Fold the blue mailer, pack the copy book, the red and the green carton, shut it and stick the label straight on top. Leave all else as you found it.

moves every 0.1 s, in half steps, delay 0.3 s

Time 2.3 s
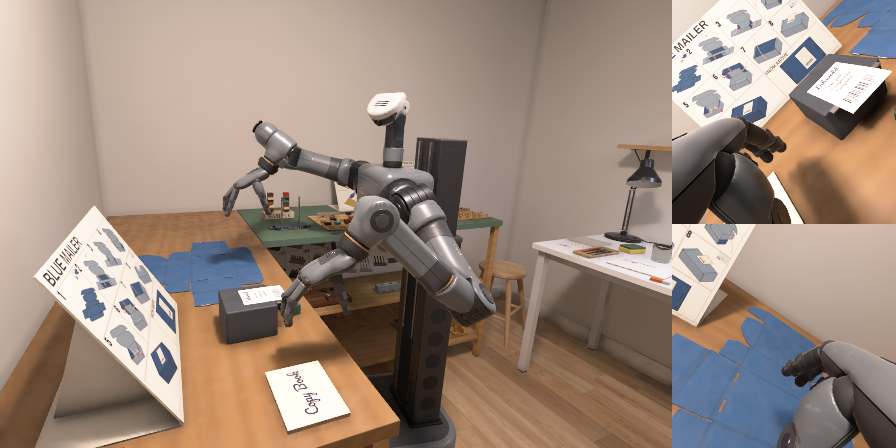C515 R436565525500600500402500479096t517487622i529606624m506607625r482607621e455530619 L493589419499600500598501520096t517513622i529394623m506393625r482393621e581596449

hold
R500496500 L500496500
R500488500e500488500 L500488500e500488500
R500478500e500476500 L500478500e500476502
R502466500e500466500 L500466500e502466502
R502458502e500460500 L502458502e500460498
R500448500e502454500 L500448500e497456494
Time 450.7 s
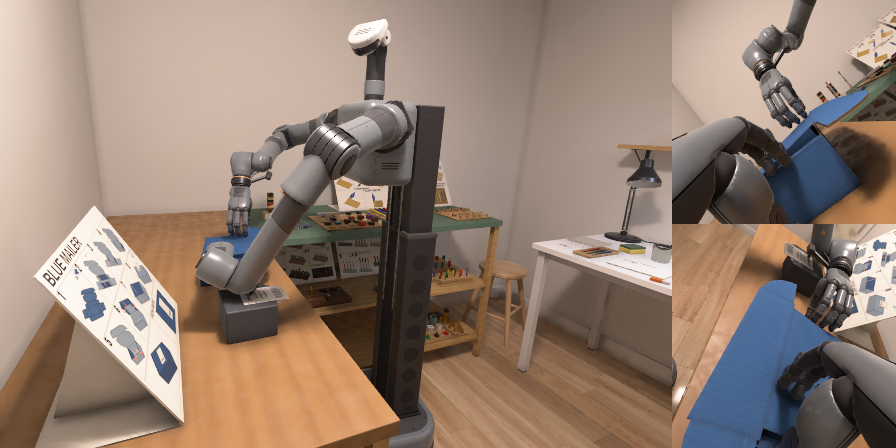C515 R427585553500599517503517401064t516507623i527587625m506587625r484587621e446513653 L428598491484578560519562424063t516493624i527415625m506413625r484413621e496513443

hold
Li501493500
Ri500500499
Ri500500499
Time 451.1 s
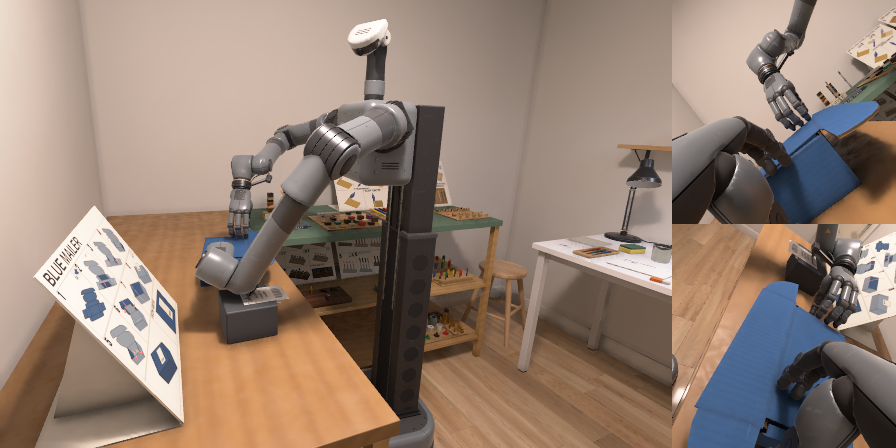C515 R426587555499599515504515401064t516507623i527586625m506587625r484587621e448513654 L428598491484578560519562424063t516493624i527415625m506412625r484413621e496513443

Li501492499m500526494
R492506497i500500501
Ri500500501
Li501492500
Li501491500
Lm500527495
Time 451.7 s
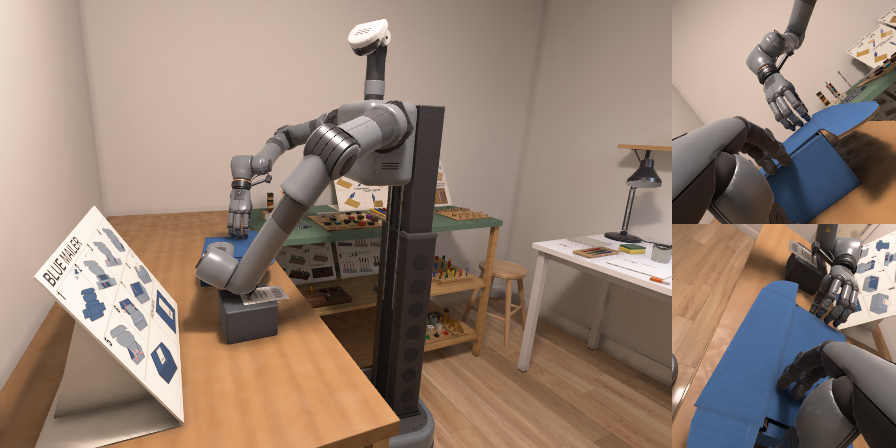C515 R426588555499599516504516401064t516507623i527586625m506587625r484587621e448513654 L428598491484578560519562424063t516493624i527415624m506412624r484413621e496513443

Ri500501500 L502528500
R488506500495508497500 L502520500m500527494
R477508505487520494500 L502508500i501491499m500528494
R469510509481528493500 L502496502i501490499
R469510511479530493500 L502488500i500496500m500520496
R475510510477528493500 L505478507495496505500i500504501m500487504
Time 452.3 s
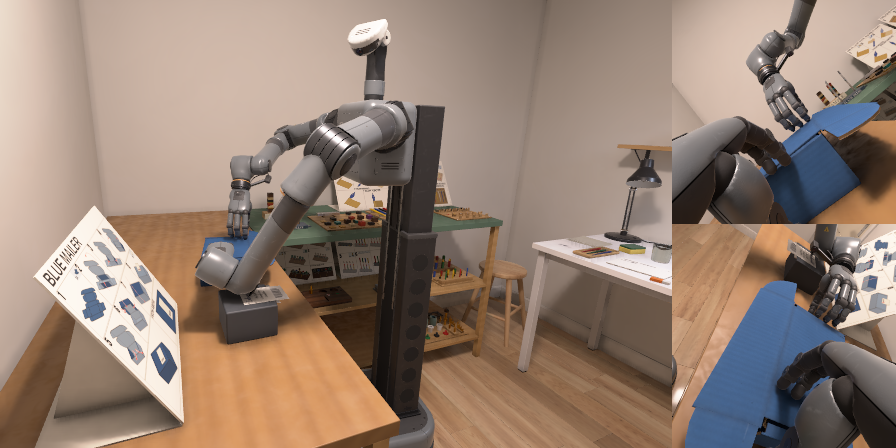C515 R425588555500599514503514401064t516507623i527586625m506587625r484587621e448514654 L428598490484578560519562424064t516493624i527414625m506412625r484413621e496513443

R479512507473522496500 L517484518494492511500i499507501m500481505
R484516502468514503500 L522490525494488515500m500482504
R488518498465508507500 L522494527495488519500i500503500m500488501
R493518497465504507500 L522498527493488519500
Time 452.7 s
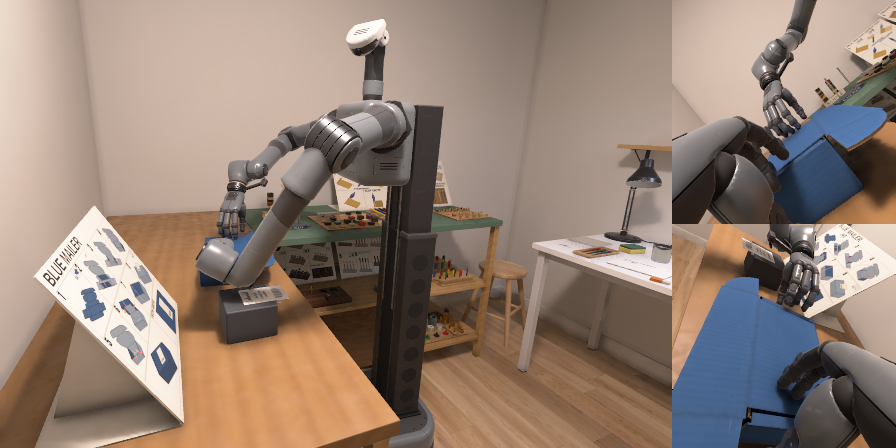C515 R419590556507600498482499402064t516507623i527587625m506587624r484587621e453514659 L429595491483581557520559422056t516493624i528407625m506434621r484413621e499508441

R498518498465504507500 L522498527493488519500m500496500
R500522500465504509500m500501500e530534512 L522500527494488517500
R504522499465504509500e556578512 L520502527494488515500
R506516497471502506500e561586505 L510506527495492509500
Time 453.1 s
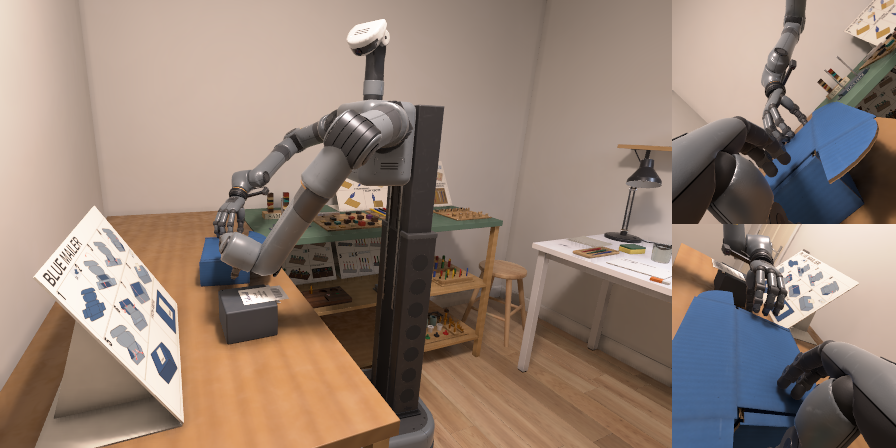C515 R416592555503596473476474406064t516507623i527587625m506586624r484587621e458516663 L433594497468580551520558421063t516493624i527413625m506415624r484413621e508506436

R505510493482502505500 L501508524496496503500
R504506487492500501500 L495510521496498501500
R504504485m500499501 L495512519
R503502490 L494506517
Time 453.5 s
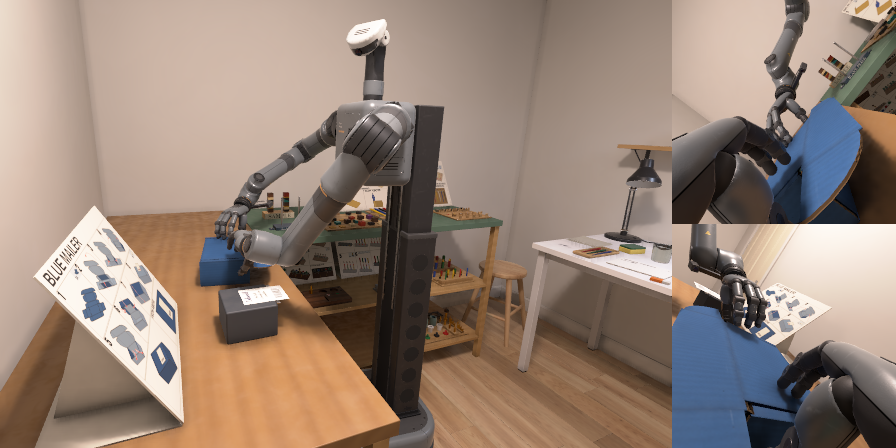C515 R417595554496586450475451417065t516507623i527587625m506588624r484587621e467528665 L436594502456578544520556420064t516493624i527413625m506413625r484413621e516508433

L496502513
R502502498t501501500 L498502512
R502502498m500499500 L497502510
L497502508i500501500e492496501
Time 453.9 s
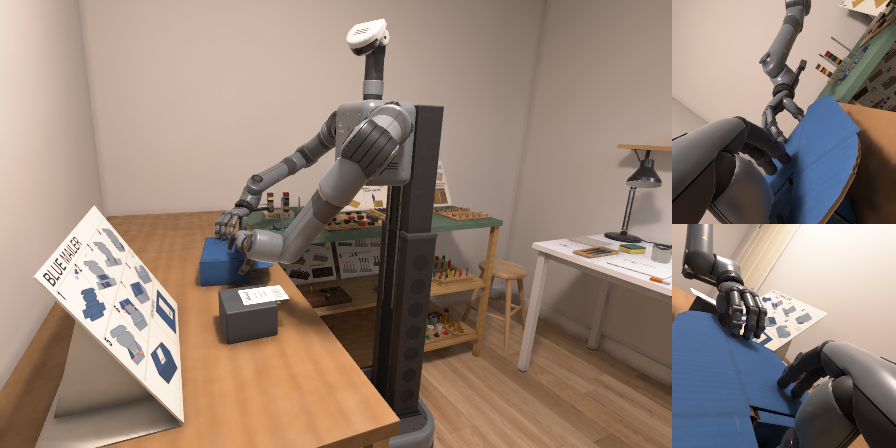C515 R417595552496585447475447419066t516506623i527587625m506588625r484587621e469532665 L435595506456579542521555419064t516493624i527413625m506413625r484413621e515510434

Rt501502501 Le492496501
Rt502502501m500498500
Rt502503501 Lt501499500
Rm500499500r500498500 Lt501498500i500501499
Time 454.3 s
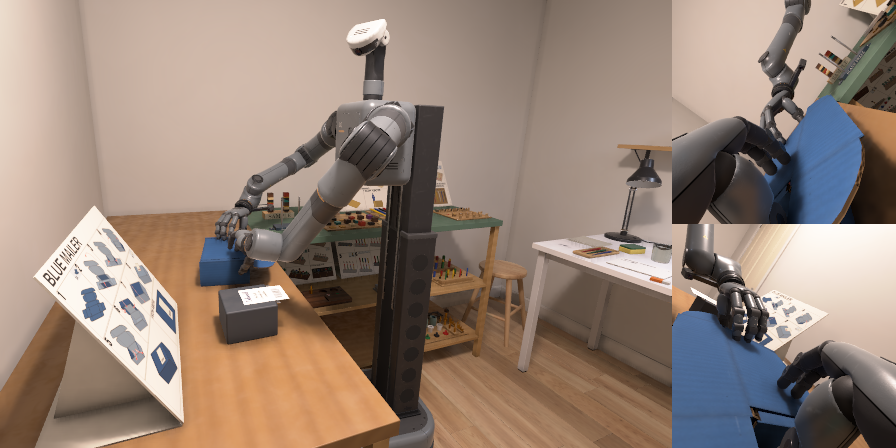C515 R417595552496585447476447418066t516505623i527587625m506588625r484587621e469532665 L435596508455579542521555419064t516494624i527413625m506413625r484413621e514511434

R499500504506500499500t501507500i500497500m500498500r500495500 L501498496493498497500
R498496512516498496500 L502492488485496492500
R496492513525498494500 L502486486476492487500i500501500
R494488511531498491500t500505500i500498500m500496500r500502500e442412488 L499484490470490486500
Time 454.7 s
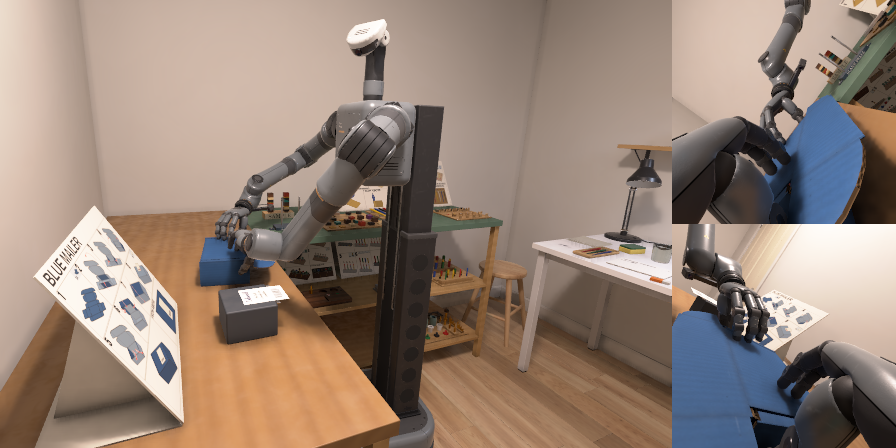C515 R417595552496585447476448418066t516506624i527587625m506588625r484586621e469531665 L435596509456579542521555419065t516495623i527413624m506413625r484413621e514510434

R493486509535498491500t500495500i500502500m500498500r500504500e464444489 L495484495467490485500t500501500i500500501
R497486505537498491500e476474487 L495484497467490485500
R496486503535498491500m500498499r500502500 L495484497467490485500
R494488503535498491500m500497499 L496484499465490485500
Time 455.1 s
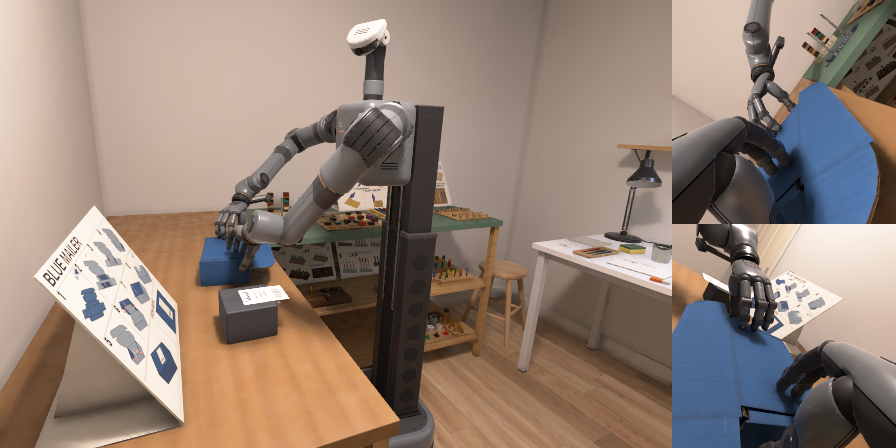C515 R417593555501593464476466409057t517513624i527584625m506588625r484584621e458516664 L435593506461589523530536412063t517493623i527414624m506413625r484413621e516505433

R498488502535498491500 L500486500467490485500
R504488501533498491500m500497500 L504488501469490484500
R519490503523498495500 L517492504478492489500
R533496507 L532496510
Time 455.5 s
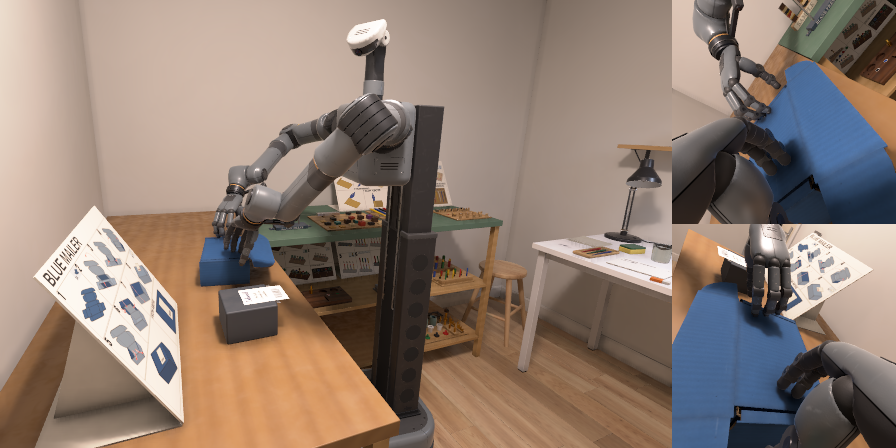C515 R416591556508599490476492403064t517507624i527586625m506588624r484587621e453512660 L434590504471596498540510409064t517494623i527413625m506413625r484413621e514499433

R542498510500500500500m500500501 L542500512500500500500
R546500509496500501500m500501501 L546500513502502502500
R534504509488500504500 L538504509511504506500
R518512512477500505500m500501500 L522512497522508511500
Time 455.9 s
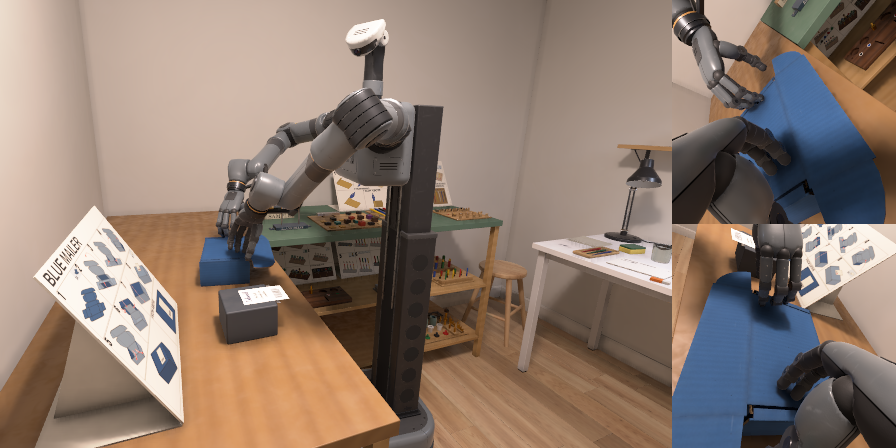C515 R421589558511599504477506403063t517507624i527586625m506585624r484587621e451510658 L439589505478596485544496410064t517494623i527413625m506413625r484413621e512496434

R504516514469502507500m500501500 L510516488528510512500
R496518513465502507500 L502516486532510513500
R492518511465504507500 L500516486535510515500
R491518509465504507500e503482504 L498518488533510517500
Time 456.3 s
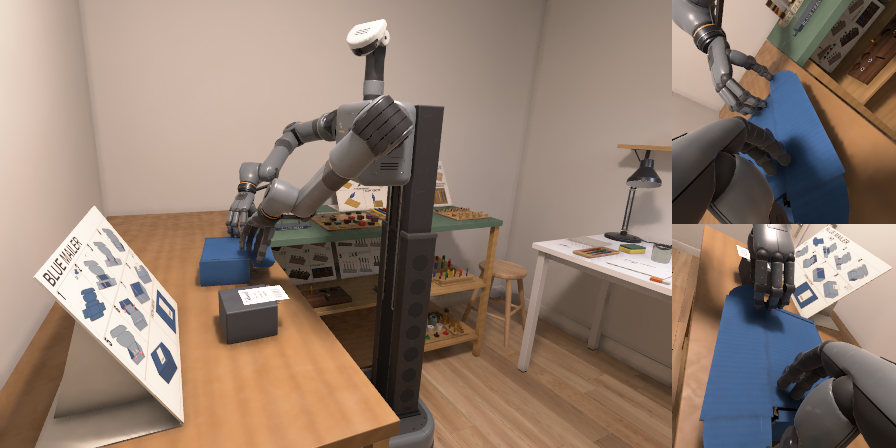C515 R427590560508599492477494403064t517507624i527586625m506587625r484587621e457510664 L446590506472596496540508409064t517494623i527413625m506413625r484413621e520499432

R488518504463504509500 L495518491533510517500
R486518504463506511500 L493518493535510515500
R492516501467504509500e480496485 L495516497533510515500t500499500
R502514498471502506500 L500516502528510514500
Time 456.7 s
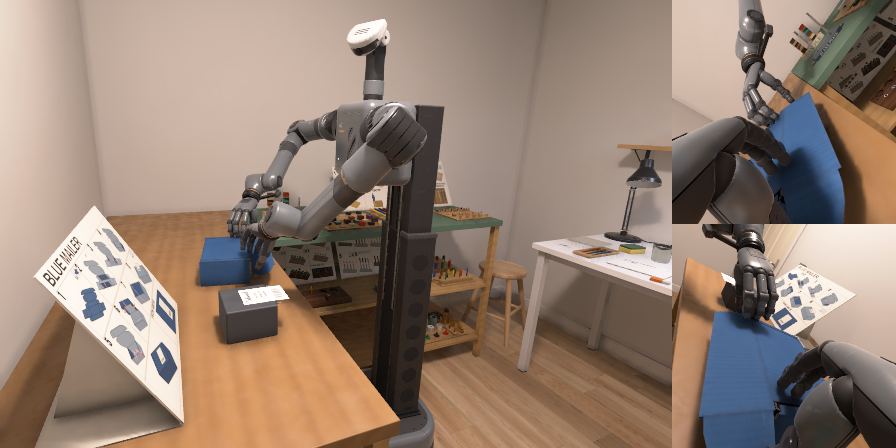C515 R426593561502594466475467409064t517506624i527586625m506588625r484587621e461508668 L446593505462590521531534411064t517494623i527413625m506413625r484413621e527504431

R507510495479502505500 L503510510522506509500
R513508494t499500500 L506506515511504504500
R513504494494500503500 L508504515507502503500
R515504494494500501500t500500499 L510504513507502503500
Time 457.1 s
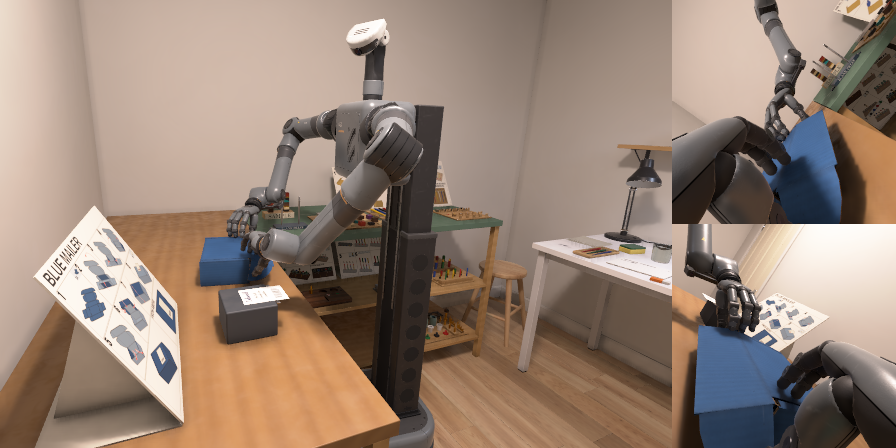C515 R425596560495584445476446419064t517506624i527586625m506587625r484587621e456506664 L445596505455578543520556420063t516494623i527414625m506413625r484413621e527511432

R514504496492500501500 L512504510508502503500
R514506496490502501500 L509504509509502505500
R510504499492502501500 L507504507507502505500
R506502499496500501500 L505502503504502501500
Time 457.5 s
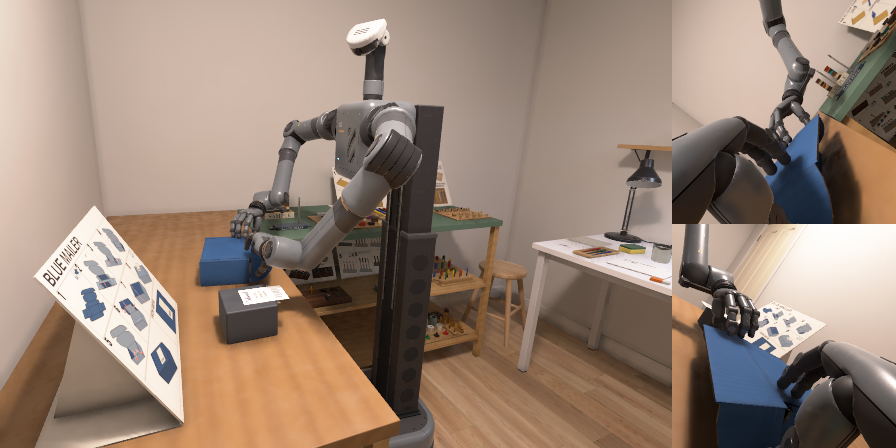C515 R428596559494581441476442422064t516506623i527586625m506588625r484587621e457509664 L447596508454575548517561423064t516494623i527414625m506413625r484413621e527514433

Rt501501501m500499500 Lt501499501
Rt502501501
Lt502498501
Rm500499500
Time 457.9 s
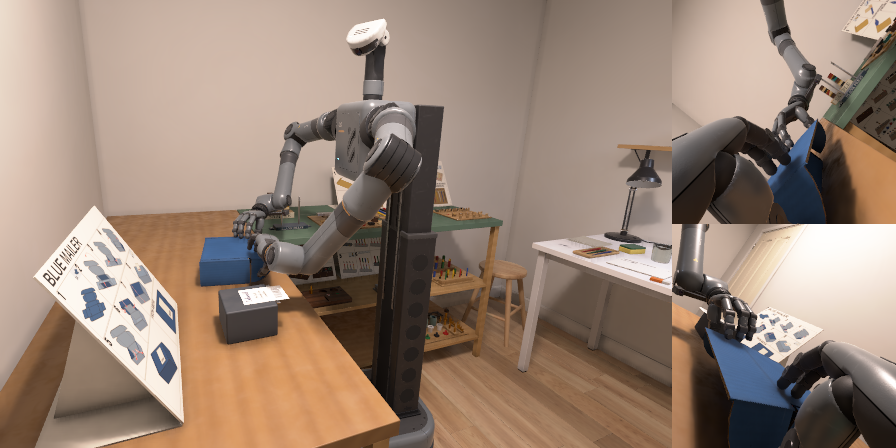C515 R429597559493578437476438425065t516506623i527586625m506588625r484587621e458511665 L448596509453572552515564425064t516494623i527414625m506413625r484413621e527516433

hold
Lt501499500
Rm500498499 Lt501499499
R502502498498500500500 L501500504502500502500
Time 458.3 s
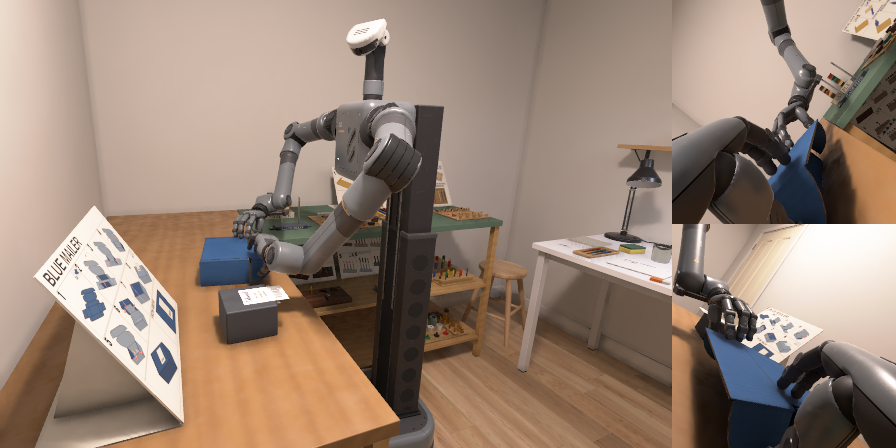C515 R429597559493578437476438425064t517507624i527586625m506588625r484587621e457511664 L448596509454572552515564425063t517493624i527414625m506413625r484413621e527516433

R504504497494502503500 L501502506507502503500
R505506495492502503500 L501502508508502503500t501499500
R505504493492500501500 L501502510507502503500
R503504495494500501500 L499502508505502503500
Rm500500501
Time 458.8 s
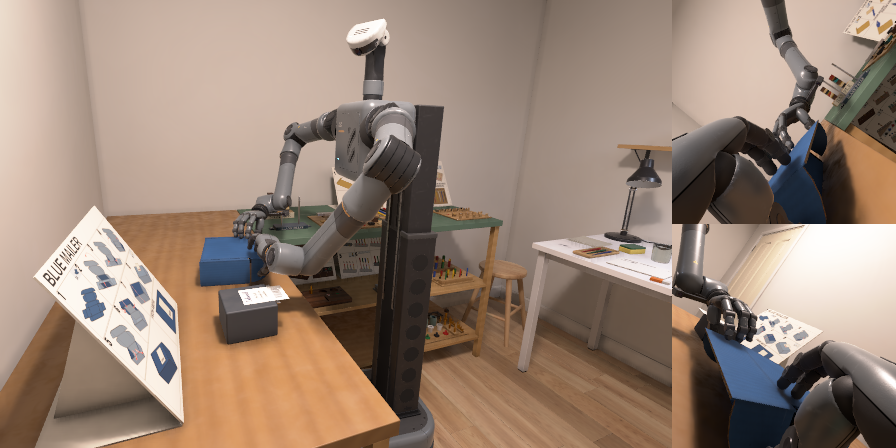C515 R430597558492577436477436427064t517507624i527586625m506587624r484587621e458511664 L448597509453570554514566426063t517493623i527414625m506413625r484413621e526517433

Rt501500500
Lt500499500
hold
L500500498
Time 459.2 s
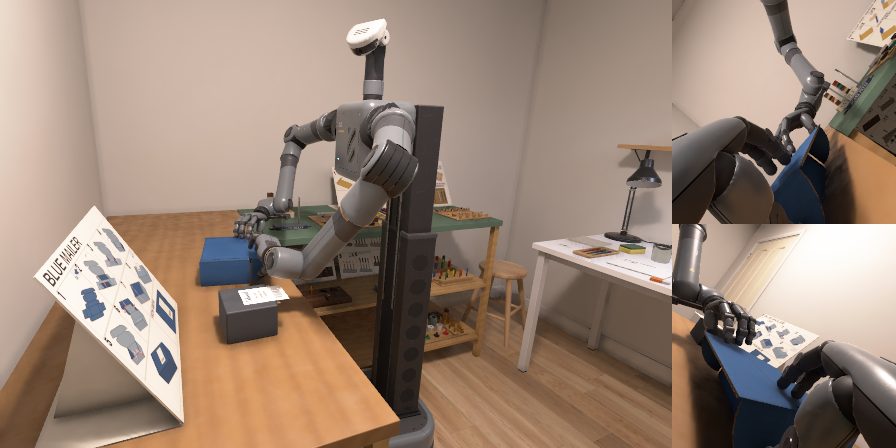C515 R430597557491574433477433429064t517507624i527586625m506587624r484587621e457513664 L448597511453567557512569428063t517493623i527414625m506413625r484413621e526519434

R501500496
L500500498
R500502498
hold
hold
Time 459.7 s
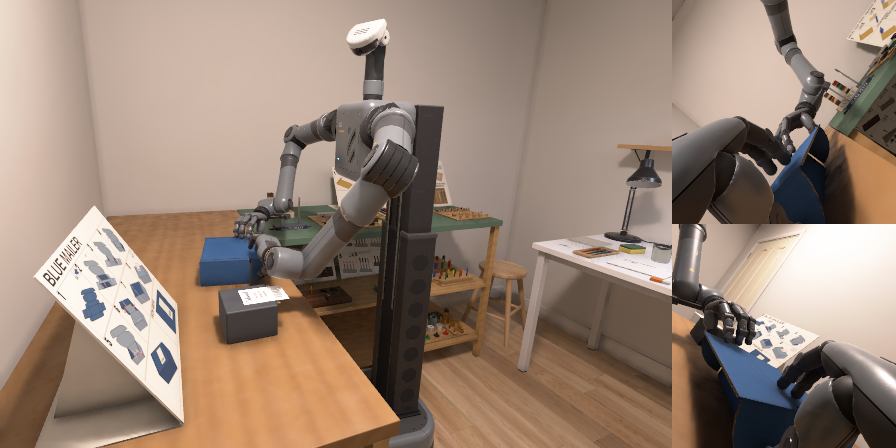C515 R430597557491574433477433429064t517506624i527586625m506587625r484587621e457513664 L448597511453567557512569428063t517493623i527414625m506413625r484413621e526519434

R500500498 L500500502t500500501
R501500496t500501500 L499500504
hold
Rm500499500
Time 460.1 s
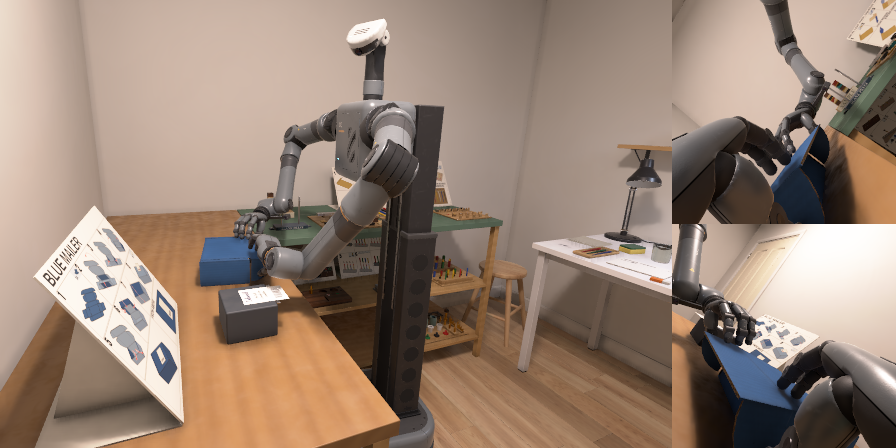C515 R430597557491574433477433429064t517506624i527586625m506587625r484587621e457514664 L448597510453567557512569428063t517493623i527414625m506413625r484413621e526519434

R500502498 Lt500499500
hold
Lt500499499
L500502500
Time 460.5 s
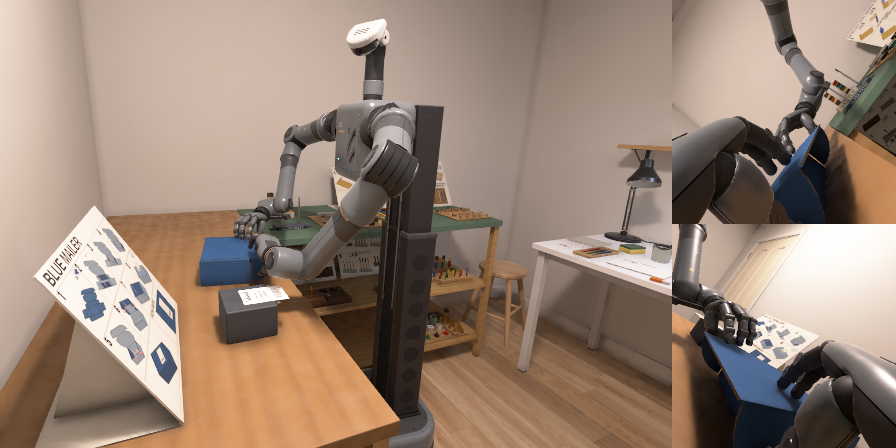C515 R430597557491574433477433429064t517506624i527586625m506587625r484587621e457514664 L448597511453567557512569428064t517494624i527414625m506413625r484413621e526519434

R498506498 L498506500
R498508498 L496512501
R496508499m500498500 L496514499
R494510499 L496514499
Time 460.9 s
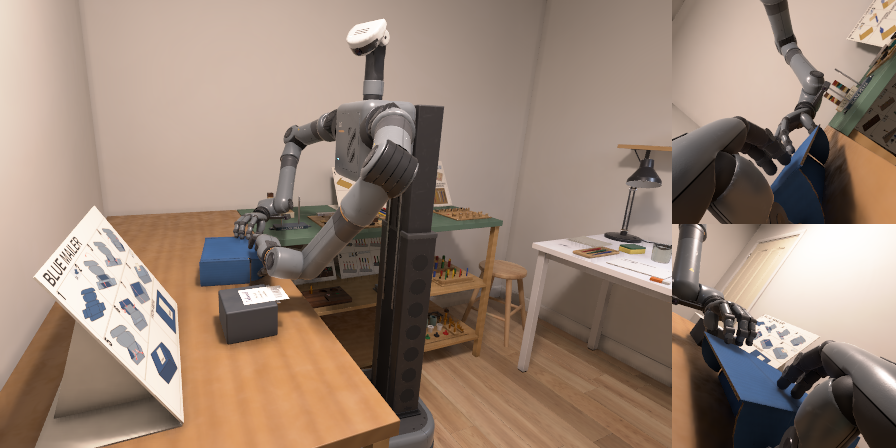C515 R430597557491574433477433430064t517506624i527586625m506587625r484587621e457514664 L448597511452567557512569428064t517494623i527414625m506413625r484413621e526519434

R494510499m500497500 L496514499
R494510499m500496500 L496512499
hold
R494510499m500495500 L494508499
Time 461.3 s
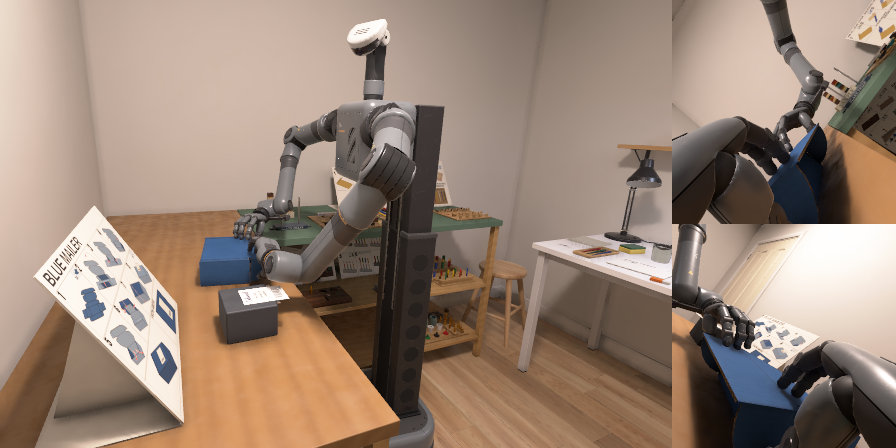C515 R430598556491573432478432430065t517507623i527587625m506589624r484587621e457515663 L448599511452567557511569429064t517493623i527412625m506413625r484413621e525521435

Li500504500
Li500505500
Rm500494500
Ri500500499 Li499506500m500502500
Rm500493500 Lt500500501
R493510497501500496500m500493501 L496508501500498498500i499506501
R495512497499500496500r500499500 L494510501502498500500i499507501
R495512497497502496500i500500501m500493501 L494512503504500499500
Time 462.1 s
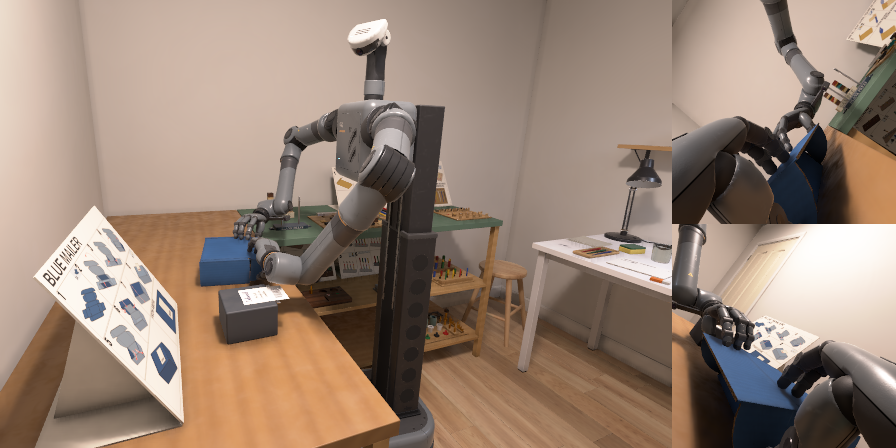C515 R430598556490573432478432430065t517506623i527587624m506589624r484587621e457515663 L448599511452566558511570429065t517493623i527411624m506412624r484413621e524522435

R495512495497502494500m500492501 L494510503504500499500t501497500i500505500r500505500
R495512493497500494500m500492500 L494510503502500500500t501493500
R497512494497500496500 L494510503504498499500
R497512492499500496500 L494512503504498499500r500502500
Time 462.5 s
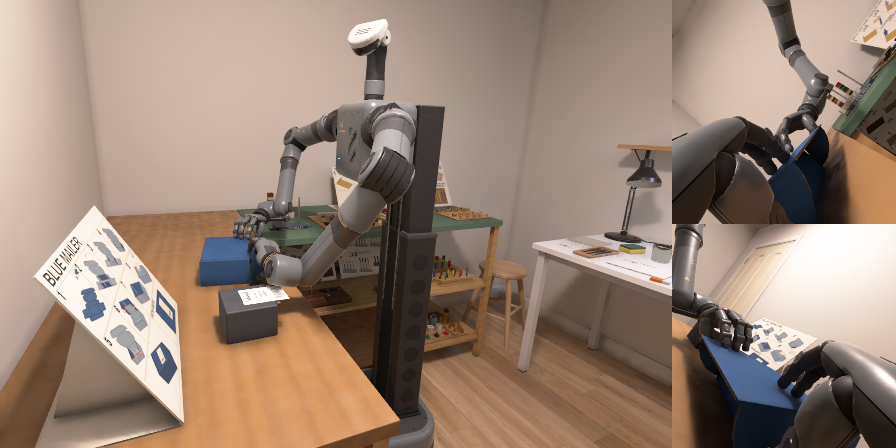C515 R430598556491571430477430432065t517506623i527587624m506588625r484587621e457516662 L448600511452564560511572431066t516495624i527412625m506413624r484413621e524523435

R497512490499500496500t501502501 L495514505504500499500
R499512490497500496500 L497514505506500499500t501493500i500502500
R499512490497500494500 L497516505506500499500
L497518505506500499500
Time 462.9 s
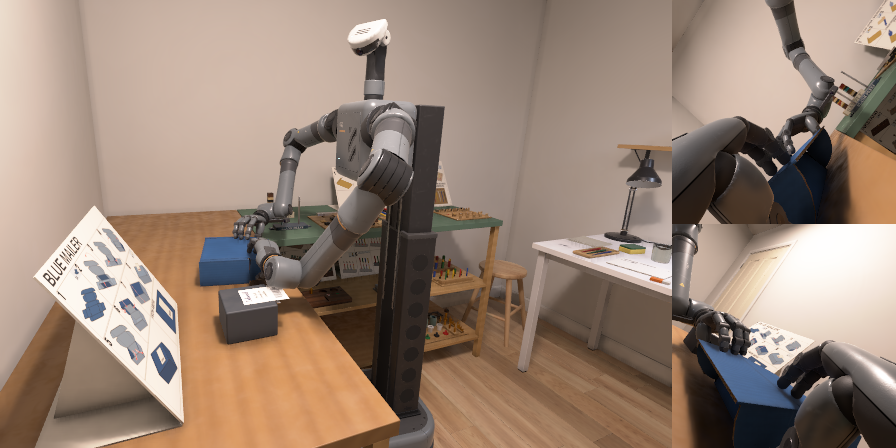C515 R430598556492568428477428435065t516506623i527587625m506588625r484587621e456517662 L447600512451562561510573433065t516495624i527414624m506414625r484418621e524524436

R493504493502500500500t503503500m500492499 L493504495502500500500
hold
Rt503504500
Rt503505500 Lt502493501
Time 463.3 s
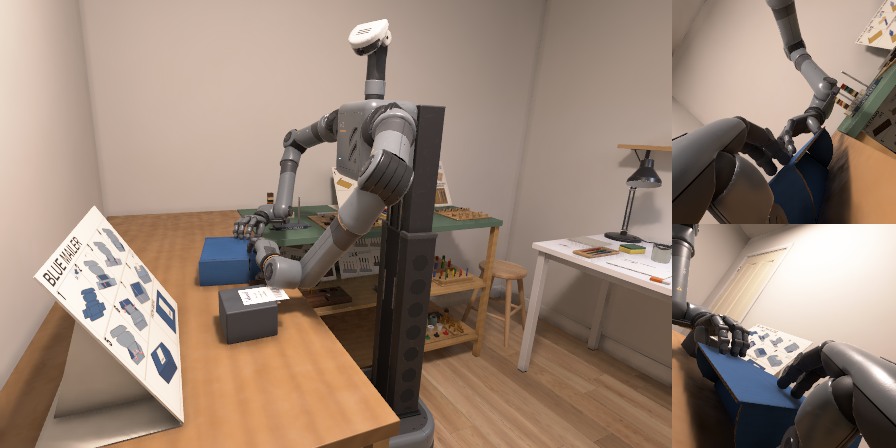C515 R430598556492567426476427436066t515505624i527587625m506588625r484587621e456518661 L447599512450562561510574433066t516496623i527414624m506414625r484418621e523525436

hold
Lt501494501i500500501
R495504495506500501500t504506501 L495504493495500497500t501496500
R494502499519500503500m500494499 L495500491483500494500t501494500
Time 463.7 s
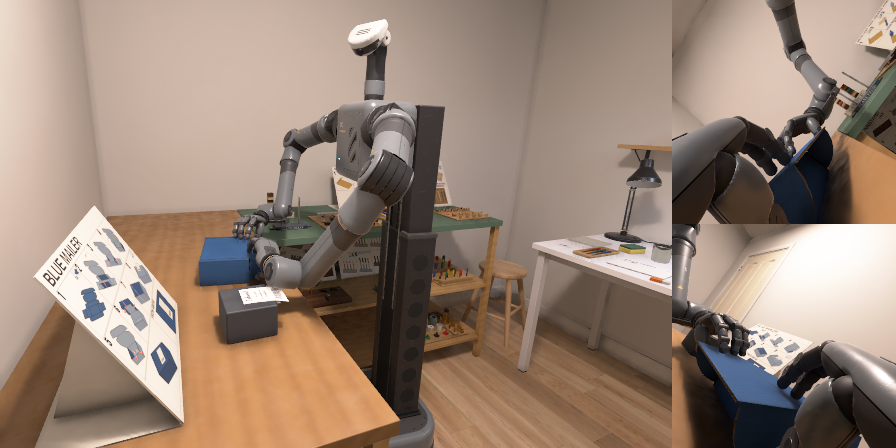C515 R430598556491567427477427436066t516505623i527587625m506587625r484587621e456518661 L447599512451562561510574433065t516496623i527414624m506414625r484418621e524525436

R494500503527502504500 L497496492475500494500t501493500i500504500
R497500507531502506500t502505500r500501500 L501496494471500492500t500495500m500501500
R497500510533502505500t500504500 L503498493468500490500t500496500i499507500m500503500r500501500
R496502513533502505500t498499500 L501500492468500490500t499505500i500502500m500500501r500495500
